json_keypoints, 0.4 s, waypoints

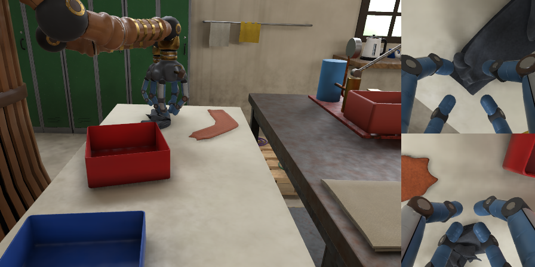R 489 210 104, 1 -7 -100, -99 15 -2, 30, tips 0 -25 179, 25 0 179, 0 25 179, -25 0 179. L 386 486 51, 0 0 -100, 27 -96 0, 65, tips 0 42 179, 42 0 178, 0 -43 179, -42 0 179. Camera 740 -857 442, -11 92 -36, 99 13 3
{"right": {"points": [487.6, 218.4, 223.8, 513.5, 206.1, 104.5, 463.6, 213.6, 103.6], "thumb": [0.0, -25.0, 179.0], "index": [25.2, 0.2, 179.1], "middle": [0.3, 25.1, 179.0], "ring": [-24.8, -0.1, 179.3]}, "left": {"points": [386.1, 485.9, 171.0, 397.9, 445.2, 50.9, 374.6, 527.1, 51.1], "thumb": [0.0, 42.2, 178.6], "index": [42.4, 0.3, 178.3], "middle": [0.1, -42.6, 178.6], "ring": [-42.4, 0.1, 178.6]}}

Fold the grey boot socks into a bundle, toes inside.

{"right": {"points": [493.8, 207.1, 223.4, 519.4, 195.8, 104.1, 469.6, 203.3, 103.3], "thumb": [0.0, -25.1, 178.9], "index": [25.2, 0.0, 179.1], "middle": [0.3, 25.1, 179.1], "ring": [-24.1, -0.1, 178.8]}, "left": {"points": [385.6, 485.6, 167.2, 397.4, 444.9, 47.2, 374.1, 526.7, 47.3], "thumb": [0.0, 42.8, 178.3], "index": [42.3, 0.3, 178.3], "middle": [0.2, -42.5, 178.7], "ring": [-42.4, 0.1, 178.5]}}
